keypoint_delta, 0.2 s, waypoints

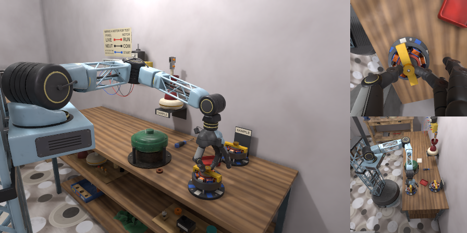R 155 472 823, 0 100 -1, 87 0 49, 25, tips 0 -25 176, 30 94 176, 0 23 178, -30 95 176. Base. Camera 583, 1 29 96, 100 -3 0

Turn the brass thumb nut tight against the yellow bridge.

R500499500496501498503501504t500497500i500501500m500501500r500500500 B500500500
